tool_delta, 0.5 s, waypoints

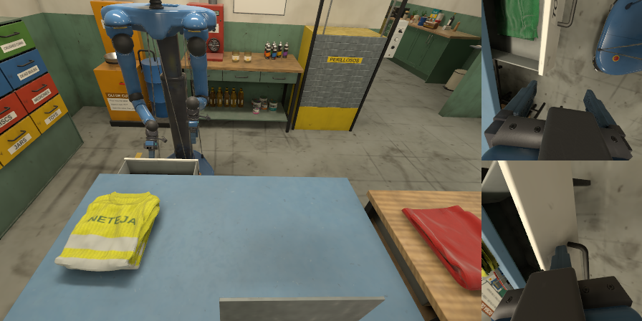R -527 958 1097, 2 77 -64, -2 64 77, 0. L -252 824 1170, 0 98 -21, -4 21 98, 94. Base. Camera 1690, 3 65 76, 100 -5 0

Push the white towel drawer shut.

R500454537512500499501 L500499501500500500500 B500500500
